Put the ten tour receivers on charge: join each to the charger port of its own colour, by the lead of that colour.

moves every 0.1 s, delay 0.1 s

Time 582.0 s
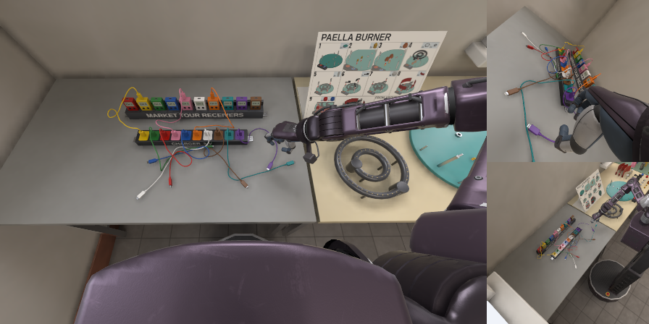C563 R526629329496600502415495553014t514521590i514558592m505537563r492534555l482533550e593544294 E500563

R507500489500491499500
R508500489500491499500
R508500489500491500500
R512501485500491500500
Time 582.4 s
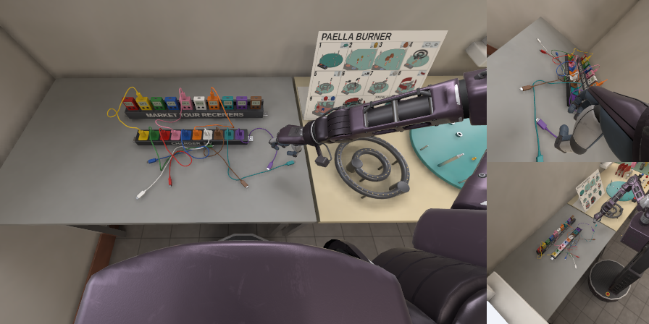C563 R529629325496600502409496542014t514521590i514558592m505537563r492534555l482533550e593539294 E500563

R515501480499490500500
R513500481499491500500
R506499488
hold
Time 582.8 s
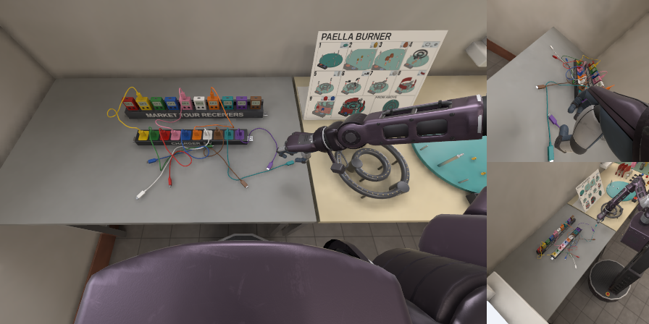C563 R534629319496600501405496531014t514521590i514558592m505537563r492534555l482533550e599542287 E500563

R498500499
hold
hold
B500500501
B501501506
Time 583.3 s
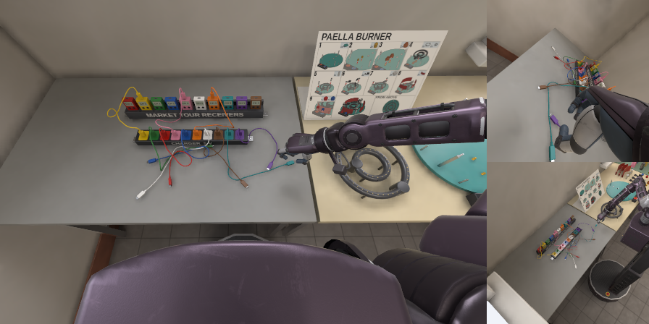C563 R534629318496600501405496531014t514521590i514558592m505537563r492534555l482533550e600542286 E500563

B504502517
B506503528
B508505539
B510506549
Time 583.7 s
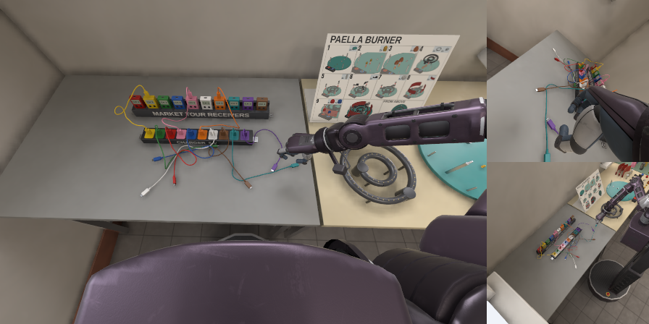C563 R534629319496600501405496531014t514521590i514558592m505537563r492534555l482533550e600542286 E500563

B512507557
B513508564
B514509570
B515509574
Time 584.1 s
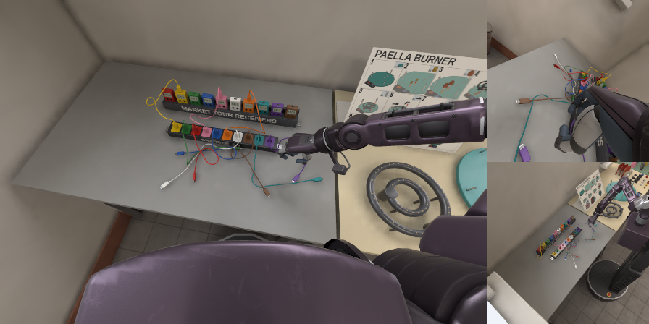C563 R534629318496600501405496531014t514521590i514558592m505537563r492534555l482533550e600542286 E500563

B516510577
B516510578
B516510578
B515509574
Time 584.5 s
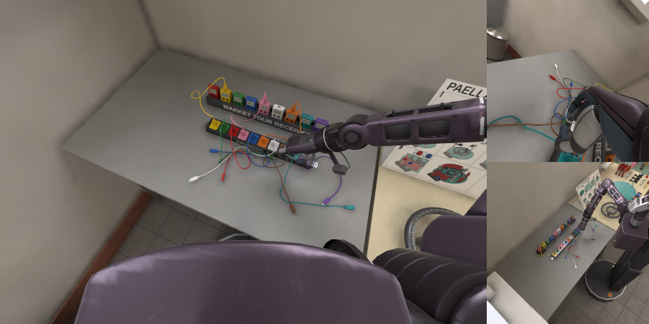C563 R534629318496600501405496531014t514521590i514558592m505537563r492534555l482533550e600542286 E500563

B514509570
B513508565
B512507558
B510505549
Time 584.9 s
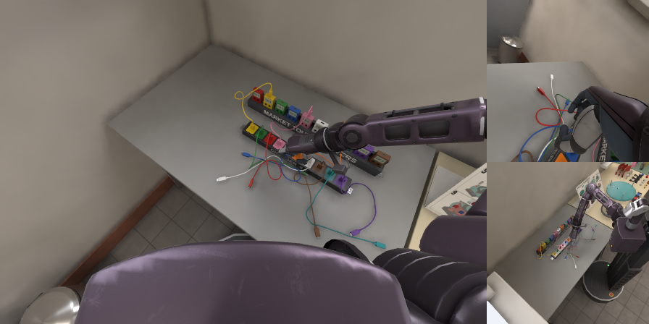C563 R534629318496600501405496531014t514521590i514558592m505537563r492534555l482533550e600542286 E500563

B508504539
B506503529
B504502518
hold
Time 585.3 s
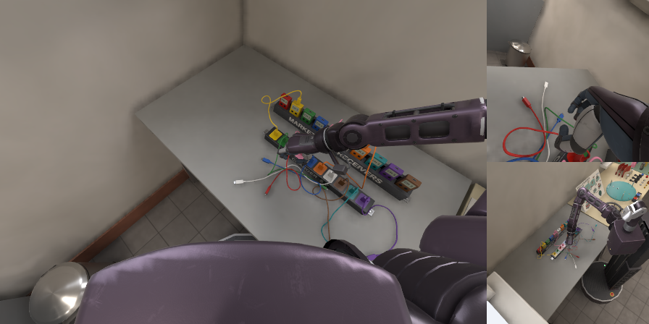C563 R534629318496600501405496531014t514521590i514558592m505537563r492534555l482533550e600542285 E500563

hold
hold
R510502484500494500500e517516477 B500500501
R522506470500486500500e527529456
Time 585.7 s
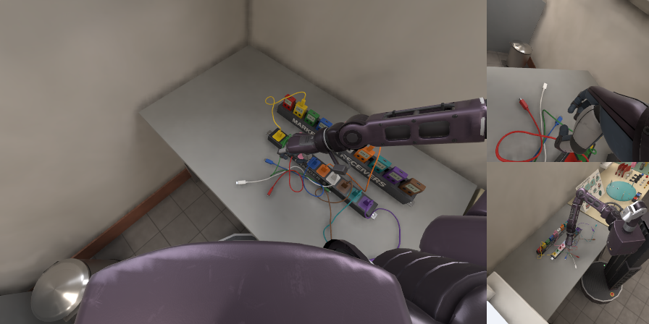C563 R534629318496600501405496531014t514521590i514558592m505537563r492534555l482533550e600542286 E500563

R533508457500474499500e529532445
R537508452500464499500e520524454
R536508452500458500500
R533508455500456500500
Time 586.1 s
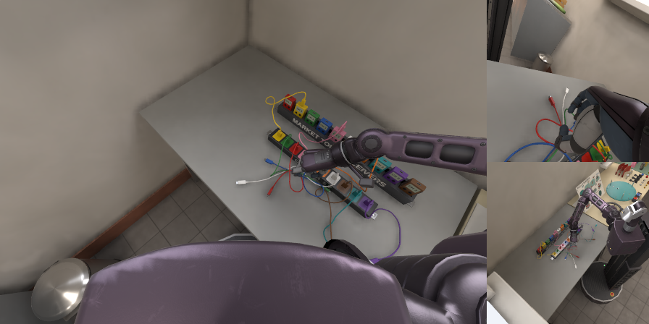C563 R546632304497600500400497500014t514521590i514558592m505537563r492534555l482533550e610553268 E500563

R531508458500456500500
R531508459500456499500
R531508459499456499500
R531508459499456499500
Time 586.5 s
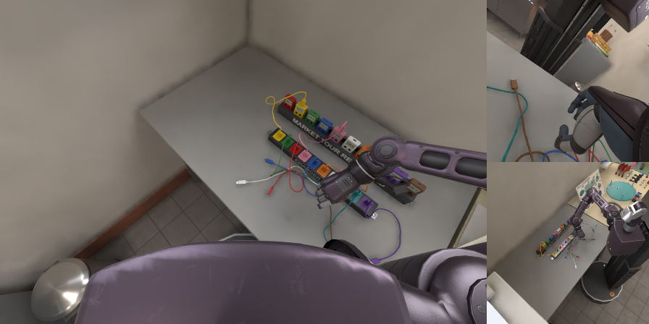C563 R559635287497600499417497444014t514521590i514558592m505537563r492534555l482533550e612554261 E500563

R531508458500457498500
R533508456500457498500
R536509453500457499500
R537511451500459499500
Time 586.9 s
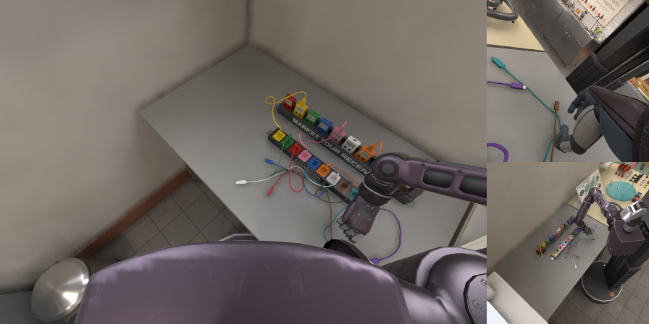C563 R572638270499600498462497408014t514521590i514558592m505537563r492534555l482533550e613554256 E500563

R536514453500468499500
R532518459500478499500
R521519473500489499500
R510518487
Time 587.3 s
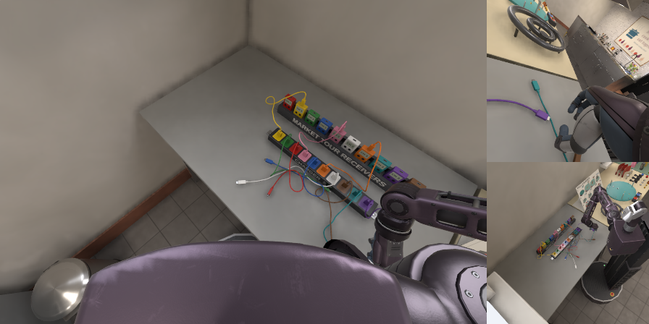C563 R586643252500600497505497400014t514521590i514558592m505537563r492534555l482533550e615554245 E500563

R502511497
R500505500
hold
hold
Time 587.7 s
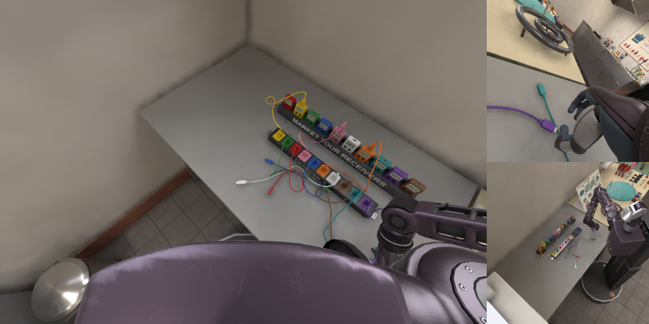C563 R589648248500600497509497400014t514521590i514558592m505537563r492534555l482533550e615554245 E500563

hold
hold
hold
R499499502
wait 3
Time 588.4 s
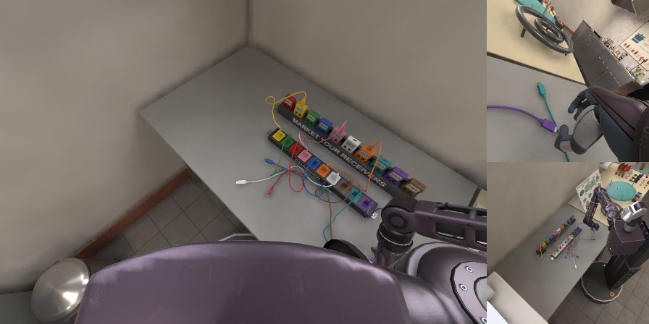C563 R589648248500600497509497400014t514521590i514558592m505537563r492534555l482533550e615554246 E500563

R506508506500497500500
R512516510500495500500
R512518509
R506515505
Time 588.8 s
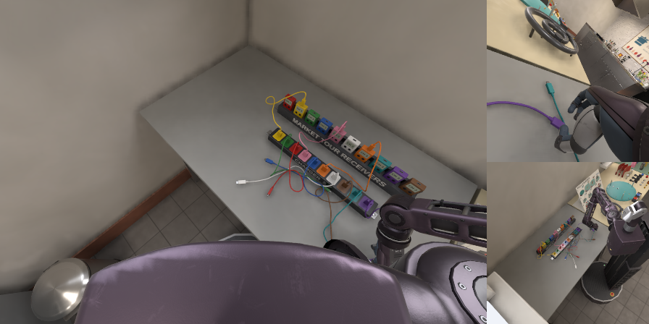C563 R592652251500600497513497401014t514521590i514558592m505537563r492534555l482533550e615556248 E500563

R501511502
R499509500
R499506499
R498503499
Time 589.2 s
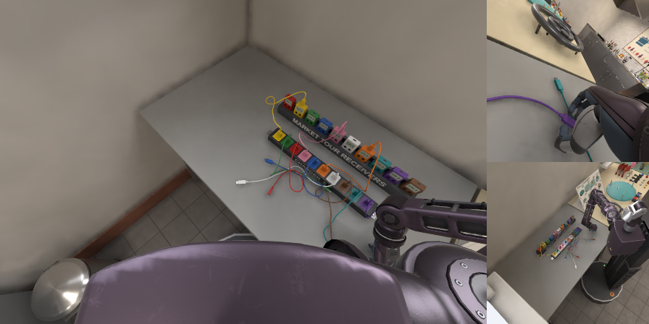C563 R593657251500600497513497401014t514521590i514558592m505537563r492534555l482533550e614558253 E500563

R495501498
R493500498
R494500498
hold
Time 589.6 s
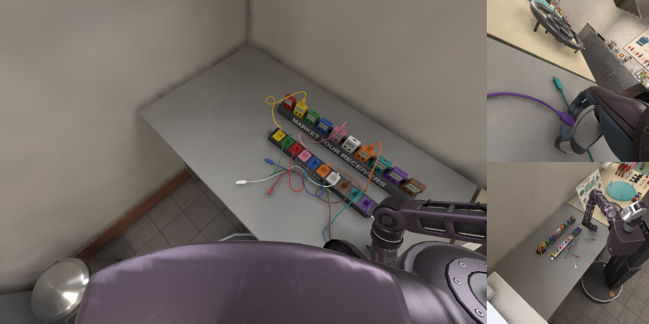C563 R591657251501600497513497401014t514521590i514558592m505537563r492534555l482533550e613559254 E500563

hold
hold
R499501500
R499502500i500499499e500502498
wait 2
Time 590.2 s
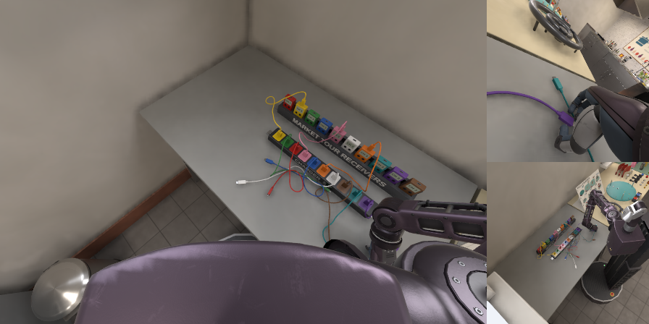C563 R591658250501600497513497401014t514521590i514558591m505537563r492534555l482533550e613560254 E500563

Ri499500501
R499501501
hold
R499501501t500505500i500496501
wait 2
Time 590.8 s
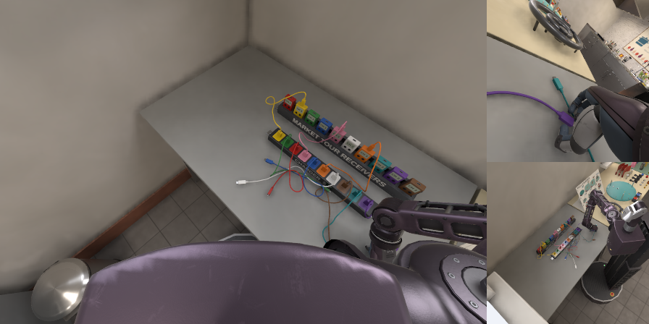C563 R591658250501600497513497401011t514523590i514557591m505537563r492534555l482533550e613560253 E500563

Ri500501500
Rt500501500
Rt500497500i500499500
Rt500499499i500496499m500500499l500500499
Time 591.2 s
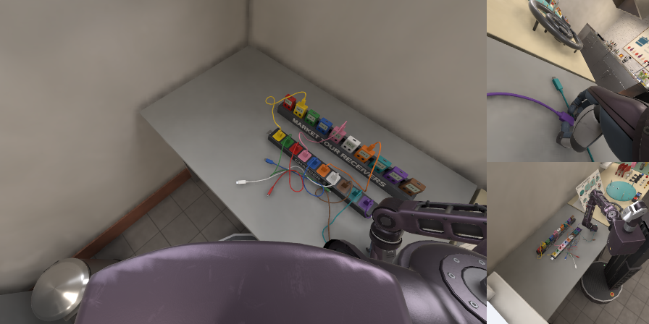C563 R591658250501600497513497401008t514526590i514557591m505537563r492534555l482533550e613560253 E500563

Rt500502500i500496501l500499500
Ri500496501
Rt500503501i500498501
Ri500501500m500500501
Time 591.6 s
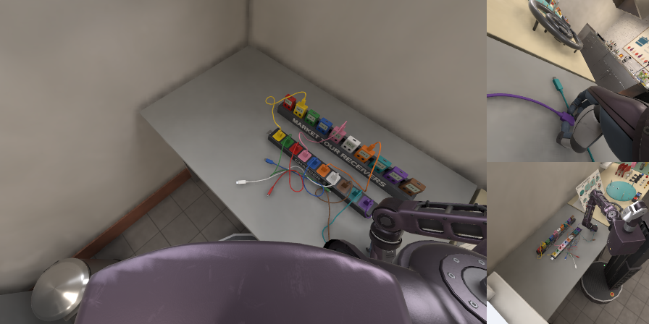C563 R591658250501600497513497401006t514527590i515555591m505537562r492534555l482532550e613560253 E500563

Rt500501500l500501500
Rt500501500
Rt500498499i500499500
Rt500500499i500496500m500500499r500500499l500500499
Rt501503498i501494499m500500497r500500497l501500498
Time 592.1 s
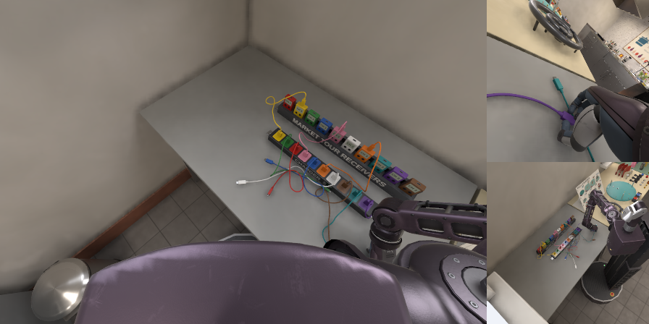C563 R591658250501600497513497401005t514528590i515556591m505537563r492534555l482533550e613560253 E500563

Rt501505498i501493498
Rt500502501i500496501m500500501r500500501l500500501
Rt500498501i500500501
Rt500501500i500498500m500500501r500500501l499500500
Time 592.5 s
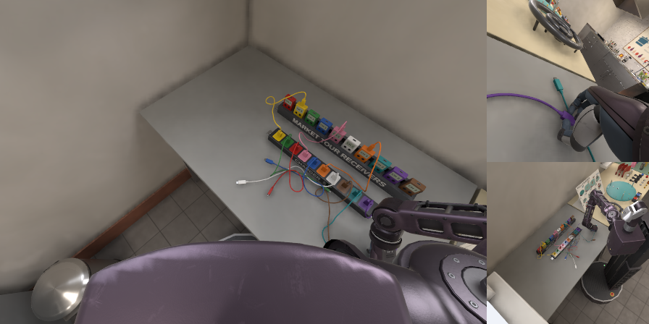C563 R591658250501600497513497401002t515530589i515553590m506536560r492534553l482533549e613560253 E500563

Rt501505497i501495498m500500497r500500498l500500498
Ri501494498m500500497l501500498
R499499501m500500497r500500498l501501498
R499495502m500500497r500500498l501501498
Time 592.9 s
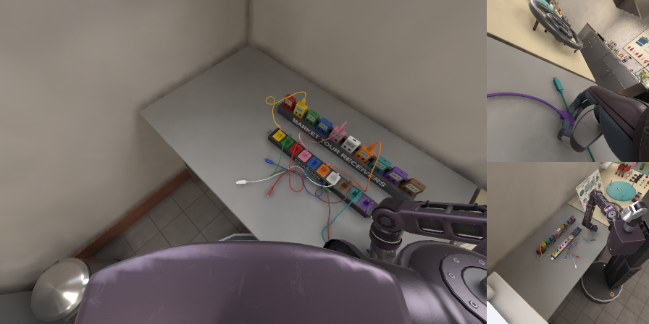C563 R591658250501600497513497401002t515530589i515552590m506536559r492534553l482533548e613560253 E500563

R499490501t500505498r500500498
R500483500m500500497r500500498l500500498
R499477500i501494498r500500498l500500498
R499472500
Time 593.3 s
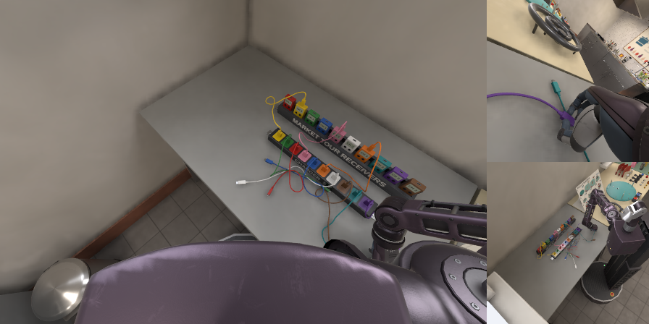C563 R591654250500600497513497401002t515530590i515552591m506537556r492534551l482534546e614558250 E500563

R499477500t500506498m500500498r500500498l500500498
R499487500
hold
Rm500501499r500501499l500501499
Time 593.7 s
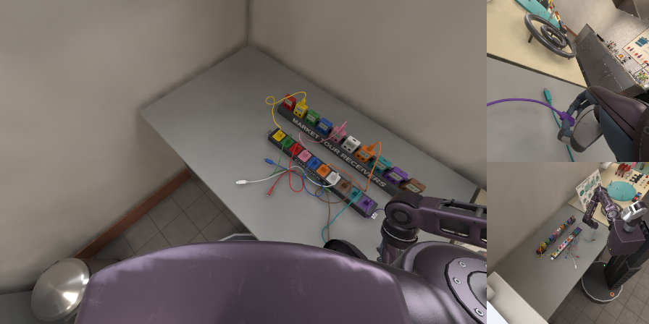C563 R591646251500600498513498401002t515530590i515551591m506537554r492534549l482534544e615554244 E500563

hold
R500498500500501500500
R501486501500510501500t501507497i501493497r499501499
R501474503500520502500
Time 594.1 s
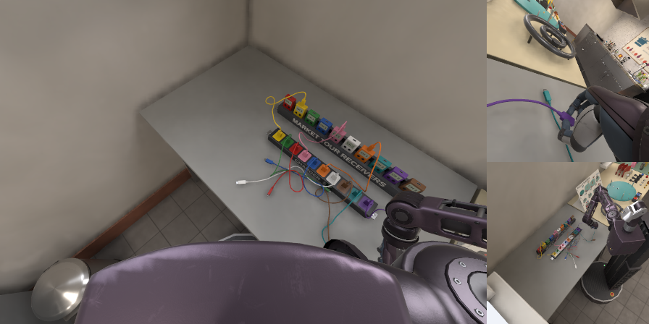C563 R591645250500600497511497401002t515530590i515551591m506537553r492535548l482535543e615553244 E500563

R502465504500529503500
R503463504500534504500r500501500
R504464504501537504500
R504465505501538504500e495462481
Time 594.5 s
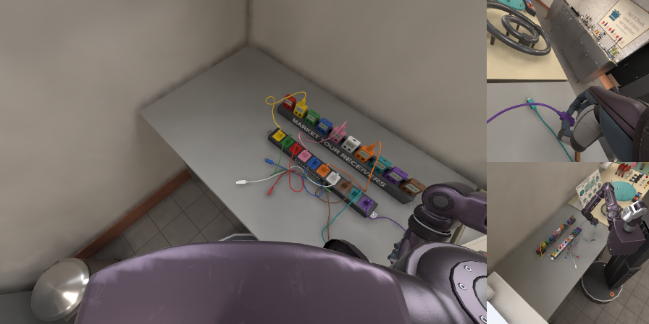C563 R593630252494600499465498406002t515530590i515551591m506538553r491536547l482535543e614545227 E500563

R504468507501537504500e494459490
R506470511501537503500e493463492
R507472514503537503500e491475483
R508474515503538503500
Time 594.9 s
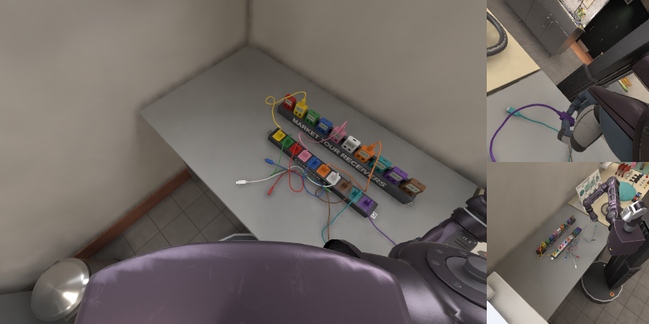C563 R595619255491600504429497430002t515530590i515551591m506538553r492536547l482535543e612533224 E500563

R508477516503537503500
R509479519504537502500
R510482522504537501500
R511484524504537501500
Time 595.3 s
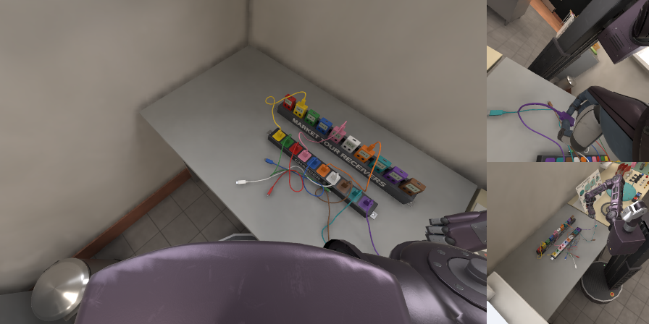C563 R598610262493599514403496475002t515530590i515551591m506538553r492536547l482535543e609527217 E500563

R511485524504537501500
R511485526504537500500e493500482
R512485527504537499500e493506481
R513486531504537499500e495512482
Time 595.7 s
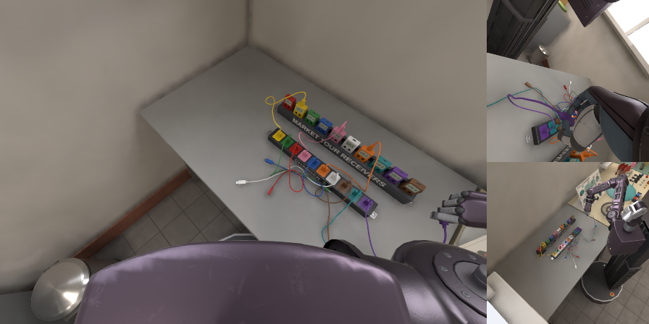C563 R604604272501598520403496525002t515530590i515551591m506538553r492536547l482535543e606526210 E500563

R514490535504537499500
R515494540504535498500
R516503545503524498500e511508519
R516512548502511499500
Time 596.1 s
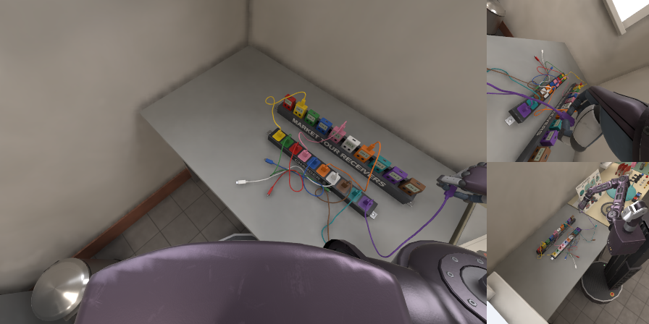C563 R612601289514597521428495569002t515530590i515551591m506538553r492536547l482535543e606529210 E500563

R515521549
R514528546
R513534541
R512539535
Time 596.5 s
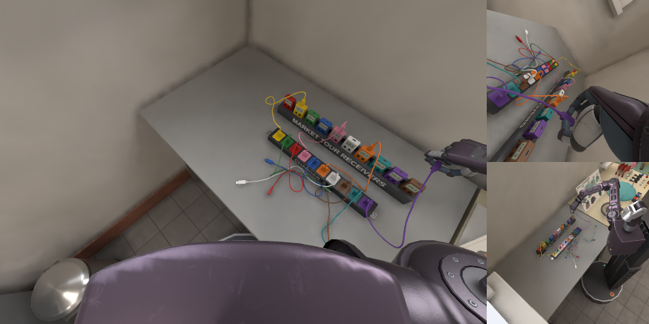C563 R617609304514597522430494571002t515530590i515551591m506538553r492536547l482535543e612536221 E500563

R511544526
R509546516
R506538508
R502527503
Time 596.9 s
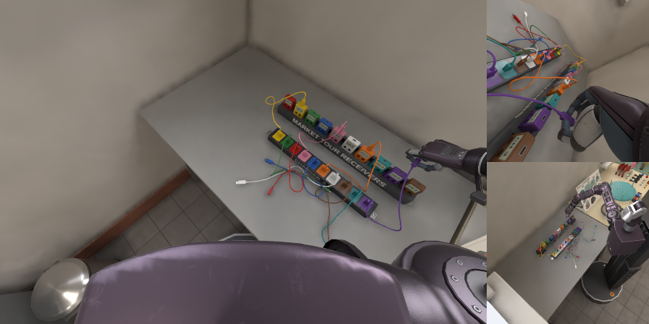C563 R622626314514597522430494571002t515530590i515551591m506538553r492536547l482535543e615547236 E500563

R500513501
R499505500
R499500500
hold
